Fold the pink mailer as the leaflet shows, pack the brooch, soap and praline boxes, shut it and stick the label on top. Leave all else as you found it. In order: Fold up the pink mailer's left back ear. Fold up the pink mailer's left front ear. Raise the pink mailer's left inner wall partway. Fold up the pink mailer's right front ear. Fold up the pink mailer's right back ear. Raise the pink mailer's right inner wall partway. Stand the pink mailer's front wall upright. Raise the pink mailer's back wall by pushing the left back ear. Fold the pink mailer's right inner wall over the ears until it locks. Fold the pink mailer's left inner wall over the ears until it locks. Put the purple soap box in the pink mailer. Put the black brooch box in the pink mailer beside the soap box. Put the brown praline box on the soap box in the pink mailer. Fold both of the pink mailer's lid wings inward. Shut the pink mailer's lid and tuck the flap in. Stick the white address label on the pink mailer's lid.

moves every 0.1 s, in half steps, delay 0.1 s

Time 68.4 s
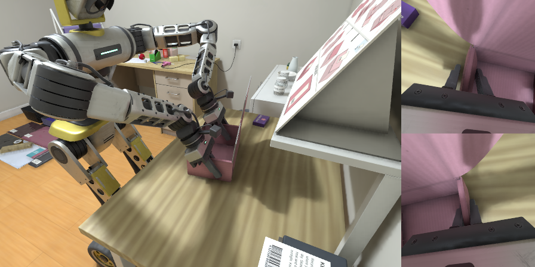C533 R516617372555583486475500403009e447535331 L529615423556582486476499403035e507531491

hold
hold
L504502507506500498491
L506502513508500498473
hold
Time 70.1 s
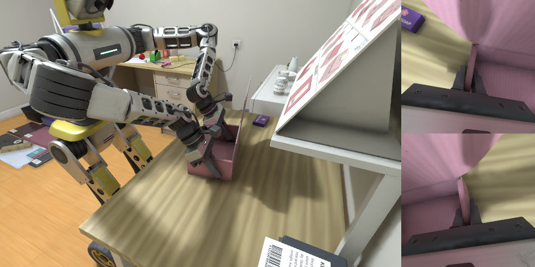C533 R516617372555583486476500403009e447535331 L530617425559581498475516404023e507534486

hold
hold
L505526509505498496500
hold
hold
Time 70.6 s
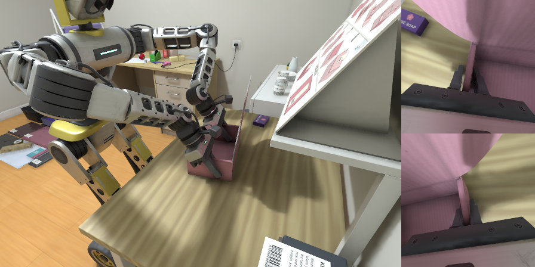C533 R516617372555583486476500403009e447535331 L530617425559581501475520405023e507534484

R497490497492500502521 L503506503490496501507
R493462496489500505500 L498482501476496505500
R483428505498498509500e488446493 L485448500478496509500
R466410512508498514515e472434483 L471420500484498515540e492450544
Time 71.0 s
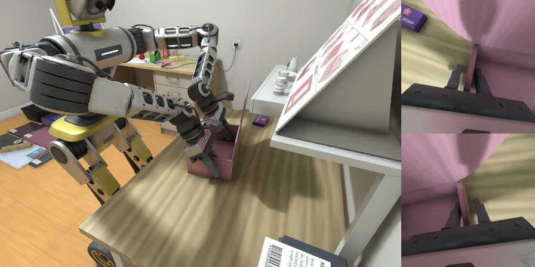C533 R514609372551585484476496403030e446529331 L528612426555583493476507403030e507531492

R456408505509490518500e460434476 L463418515487494520540
R453416489504480520500 L467426537484486525532
R449434454497474520500 L485438565479476527500
R446456422493470519500 L506452586477468530500
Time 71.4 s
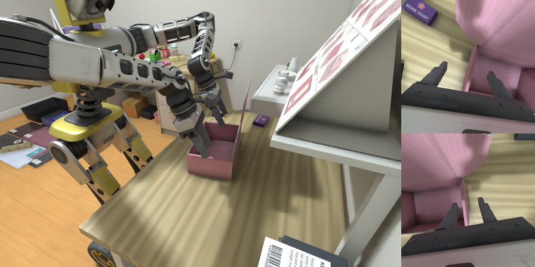C533 R504591368540591492488496401045e434517324 L522596433540590486486491401092e502523509

R447476403491470519500 L535470590480464531500
R448486399492472517500e417498459 L558484585482464530500
R447492397492474517500 L578496575488462529500
R443494398492474517500 L586506567495460526500e496504507
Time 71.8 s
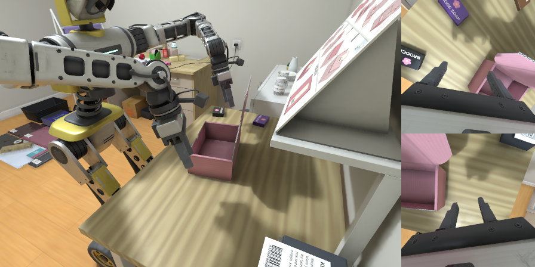C533 R492587347530595494511490401045e416517314 L534591452524596482517478404092e494526527

R438496401492474515500 L593518556500458523500
R435494404492472515500 L597526547506454519500
R429492408492472517500 L594536535511448518500
R432490418494474516500 L588542522516442512500
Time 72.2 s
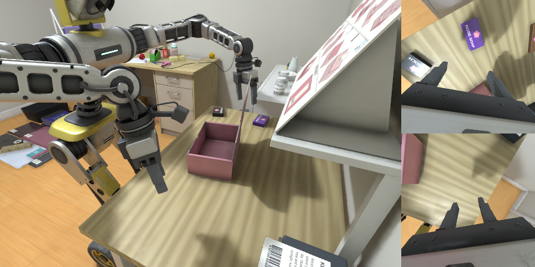C533 R478585326520598494531488406045e398522309 L554596462512599491552486416092e499528519

R454494451496482509500 L570542511521444506500
R485498484 L551540502521448502500
L536536496520452498500e519514422
L526530495517460495500e514512433
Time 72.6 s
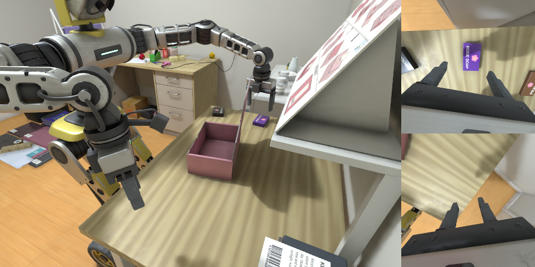C533 R472584320516598494539488409045e392524309 L566605463508599510581499442092e506532500

Re502492501 L513516496511476495500
L504508499504492499500
hold
hold
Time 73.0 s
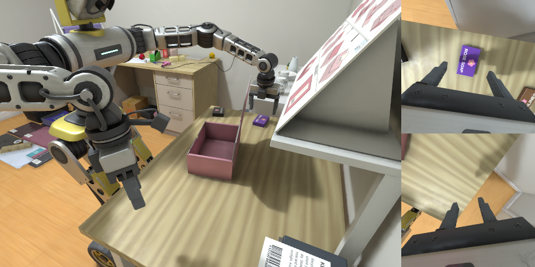C533 R472584320516598494539488409045e393523309 L568607463508598515587500451092e506533495

hold
hold
L500498500
R498500499 L498498501
hold
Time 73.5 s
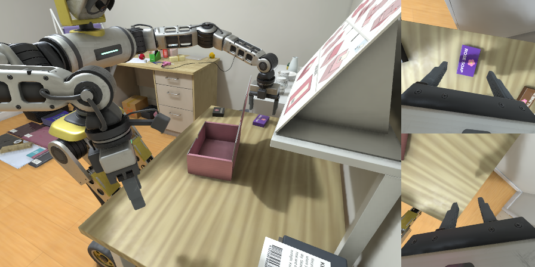C533 R472585319516598494539488409045e392523309 L567607463508598515587500450092e506533495

hold
hold
L503526503
L505552509
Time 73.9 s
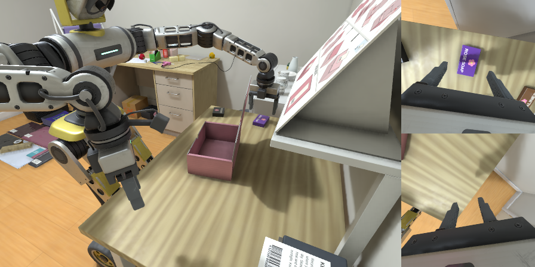C533 R472584319516598494539488409045e392523309 L568608463508598515587500450092e506534495

L505558509
L504546507
L504534505
L504526505
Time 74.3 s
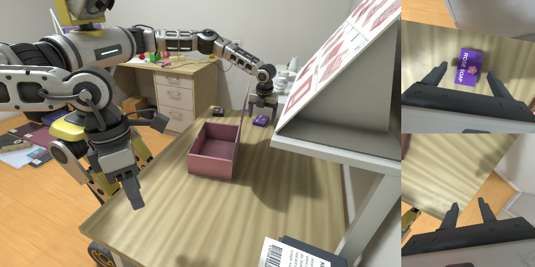C533 R472584319516598494539488409045e392523309 L568619465508598515587500450092e507540493

L502514501
hold
hold
L500500500500500500497
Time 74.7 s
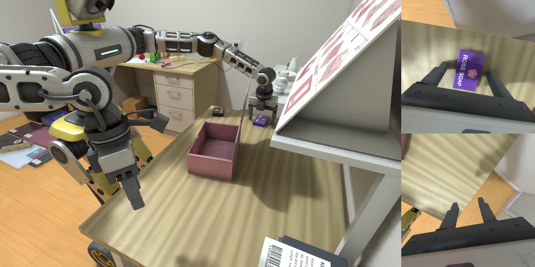C533 R472585319516598494539488409045e392523309 L569621465508598515587500450092e507542493

hold
L500502500500500500497
hold
L500500500500500500497
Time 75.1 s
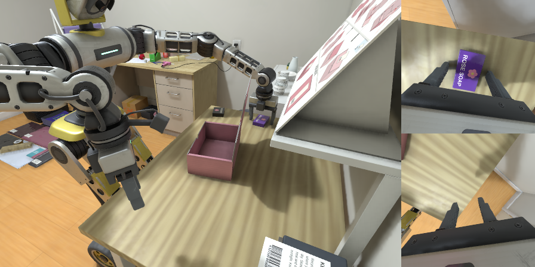C533 R472585319516598494539488409045e392523309 L569621465508598515587500450086e507542492

hold
L500500500500500500497
hold
L500500500500500500497
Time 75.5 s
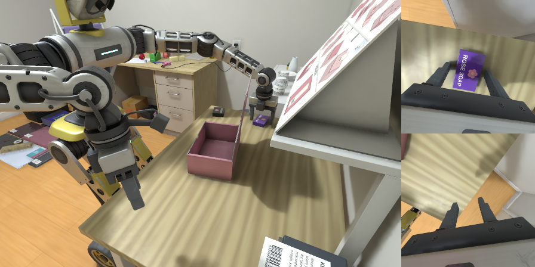C533 R472585319516598494539488409045e392523309 L569621465508598515587500450080e507542492

hold
L500500500500500500497
hold
L500500500500500500497
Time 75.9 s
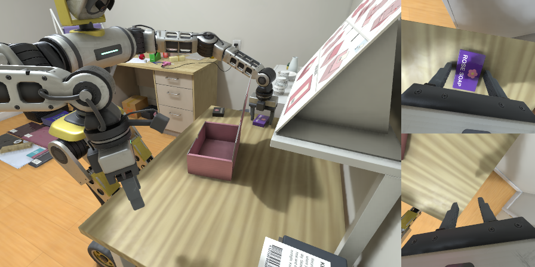C533 R472585319516598494539488409045e392523309 L569621465508598515587500450074e507542492

hold
L500500500500500500497
hold
L500500500500500500497
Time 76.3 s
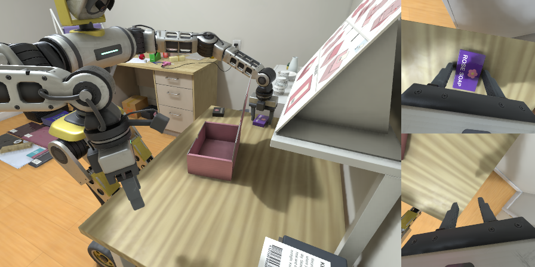C533 R472585319516598494539488409045e392523309 L569621465508598515587500450068e507542492

hold
L500500500500500500497
hold
L500500500500500500497
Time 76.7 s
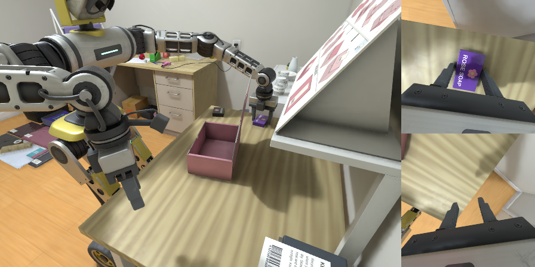C533 R472585319516598494539488409045e392523309 L569621465508598515587500450062e507542492

hold
L500500500500500500497
hold
L500500500500500500497
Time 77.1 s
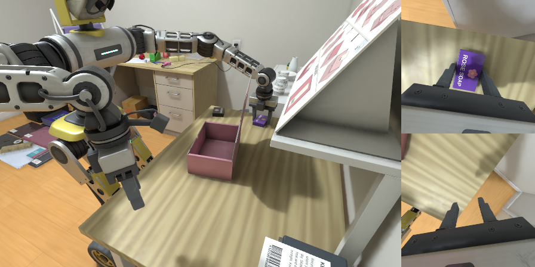C533 R472585319516598494539488409045e392523309 L569621465508598515587500450056e507542492

hold
L500500500500500500497
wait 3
L495474497
L489448497500504500500
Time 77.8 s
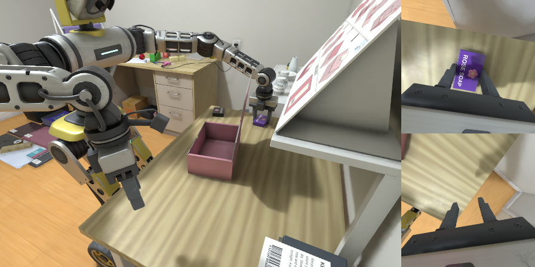C533 R472585319516598494539488409045e392523309 L569621465508598515587500450052e507540493

L465440508496514499500e491446561
L437448518492524502500
R501498502 L417448514488532501500
L408446498487540500500
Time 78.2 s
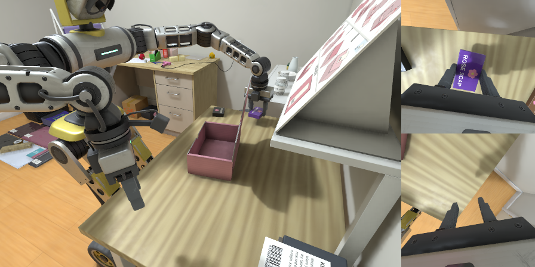C533 R472585319516598494539488409045e392523309 L559608467510599510580498440052e502530511

L405446475486546496500
L408450456488548495500e469476553
L413454438490548493500e482476524
L420460425491548492500
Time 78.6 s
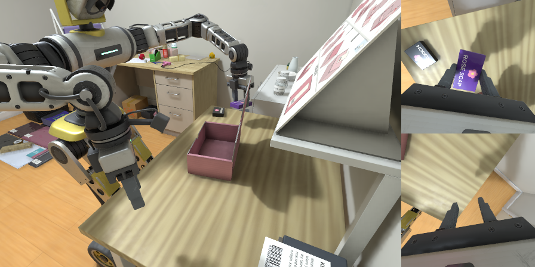C533 R472584320516598494539488409045e392523309 L539597461515599497555489417052e496524523

L427468415495548491500
L435476406498548492500
L445486397502548493500e529480433
L455496394504548493500e531480412
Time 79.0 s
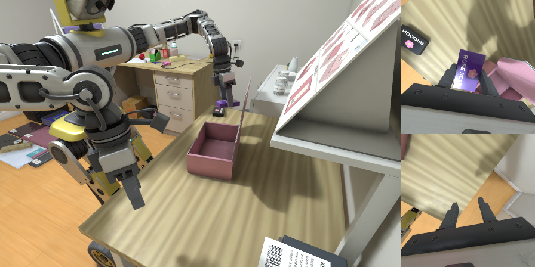C533 R472584320516598494539488409045e392523309 L524591442519597488521484404052e499521515

L467510393511546495500e532488395
L478524396516544497500e528500381
L492534407518538499500
L503536424519530501500
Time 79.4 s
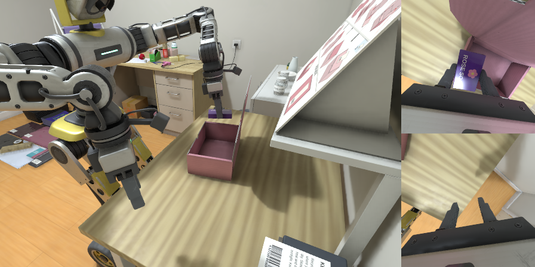C533 R472584320516598494539487409045e392523309 L518594419518598491487493401052e505520490

L506526455511518501500
L501510483
L500500500500500500500
L501498502500500500500
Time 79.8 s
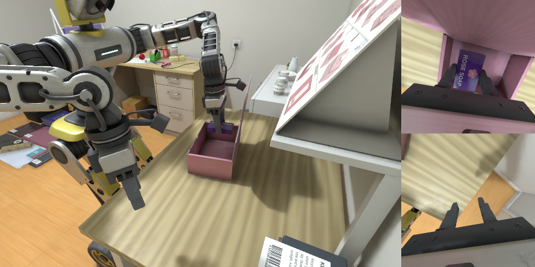C533 R472584320516598494539487409045e392523309 L518598411517598496476500403052e506522482

hold
L500502500
L501528502
L501562502
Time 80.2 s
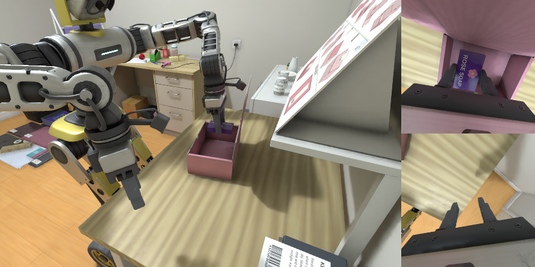C533 R472584320516598494539488409045e392523309 L518601411517598496476500403052e506524482

L501580504e505538488
L501580504500502500500e503534489
L501564502
L500544500
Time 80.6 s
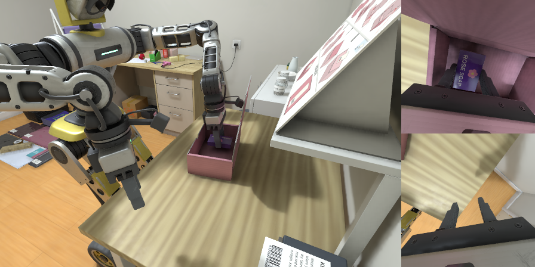C533 R472584320516598494539488409045e392523309 L519617411517599496475500403052e507532479

L500522500
L500506500500500500511
hold
hold
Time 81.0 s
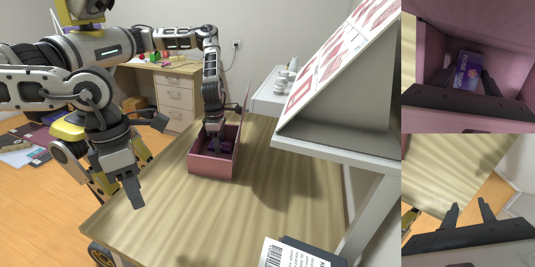C533 R472584320516598494539488409045e392523309 L519620411517599496475500403063e507534478

hold
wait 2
L501462502
L501422502
L500406500
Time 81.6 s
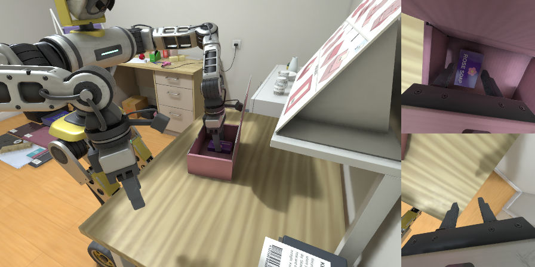C533 R472584320516598494539488409045e392523309 L519611412517598496475500403063e507529480

L499408502499500498540e493446519
L503408516496498495540e491444534
L504410534494496493536e489450555
L503432566492494494500e485464586
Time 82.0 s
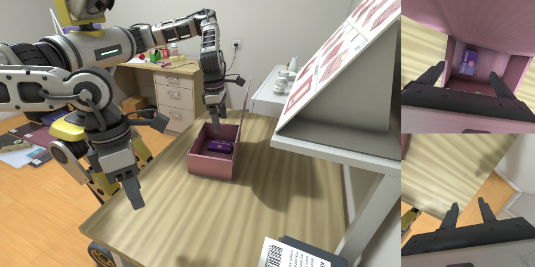C533 R472584319516598494539488409045e392523309 L519591415520598493477498403110e505518488

L500456594e480480610
L498480609498496499500e474496618
L498496613498496501500e466508614
L496508614501496502500e460518612
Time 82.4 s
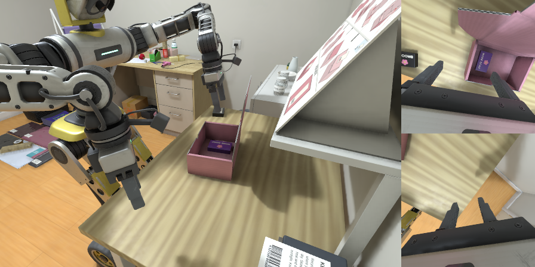C533 R472584320516598494539488409045e392523309 L519585437522597490480495402110e499516513

L496514614503496503500e454526605
L496522614503496503500e446532599
L498528613503496503500e439536591
L497536611503498503500
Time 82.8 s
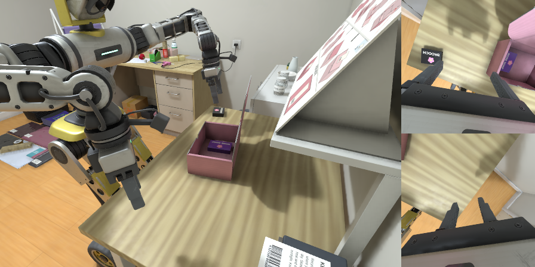C533 R472584320516598494539488409045e392523309 L518590462521598492482496402110e487523535

L498542607506498505500
L500552600506498505500
L503558589505498503500
L503552562505498503500
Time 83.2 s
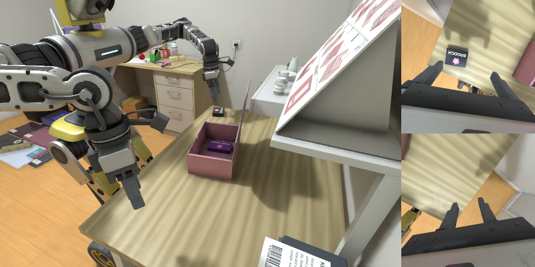C533 R472584320516598494539488409045e392523309 L518601484518598495483498401110e473533548

L503538530504498501500
L503522510
hold
hold
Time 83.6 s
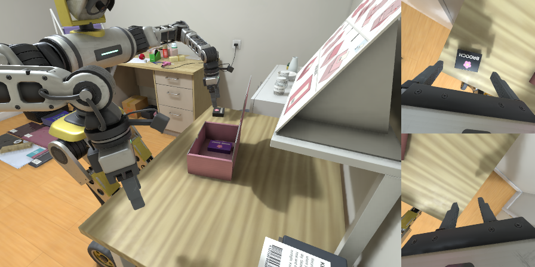C533 R472584320516598494539488409045e392523309 L518606488518598497484500401110e472535549

hold
hold
hold
L499498498
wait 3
L506528498500498500500
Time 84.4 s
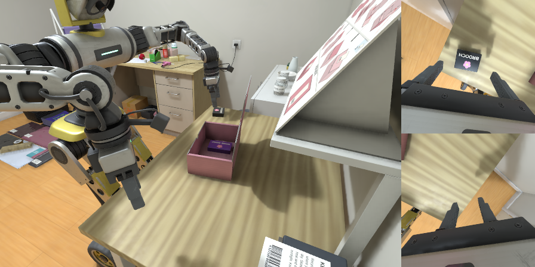C533 R472584320516598494539488409045e392523309 L518606488518598497484500401110e472535549

L512552499
L512558499501498502500e523510487
L508548498500498500500
L506538498
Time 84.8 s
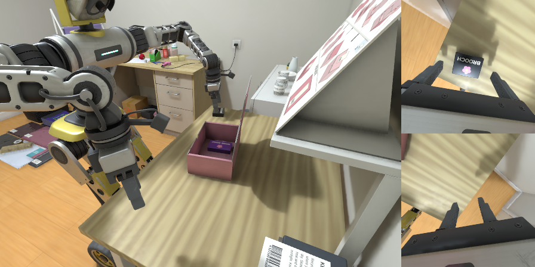C533 R472585320516598494539488409045e392524309 L520616487517599498486500401110e477536546

L504528501
L502516501
hold
hold
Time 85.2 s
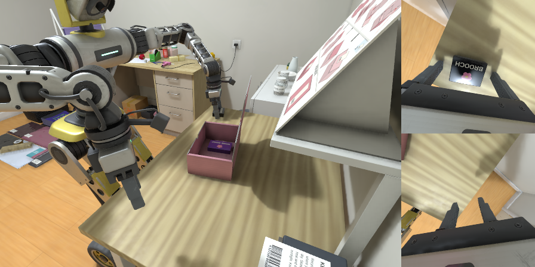C533 R472584320516598494539488409045e392524309 L521621487517598497486500401110e478537545

L499500498500500500497
hold
L500500500500500500497
hold
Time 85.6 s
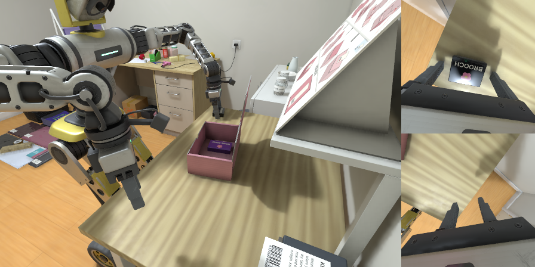C533 R472584320516598494539488409045e392524309 L521621487518598497486500401104e478537545

L500500500500500500497
hold
L500500500500500500497
hold
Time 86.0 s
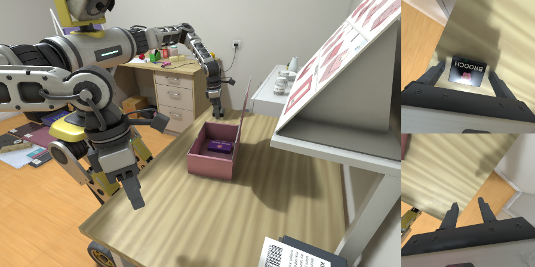C533 R472584320516598494539488409045e392524309 L521621487518598497486500401098e478537545

L500500500500500500497
hold
L500500500500500500497
hold
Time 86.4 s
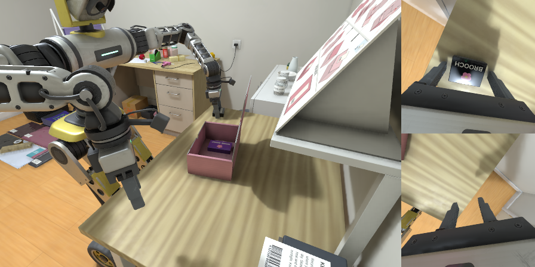C533 R472584320516598494539488409045e392524309 L521621487518598497486500401092e478537545

L500500500500500500497
hold
L500500500500500500497
hold
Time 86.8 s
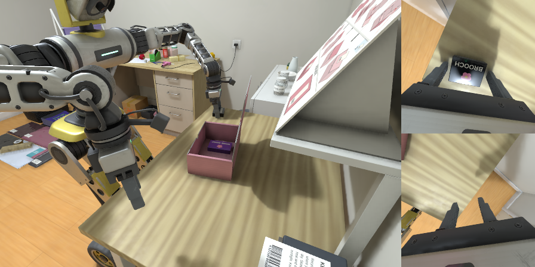C533 R472584320516598494539488409045e392524309 L521621487518598497486500401086e478537545

L500500500500500500497
hold
L500500500500500500497
hold
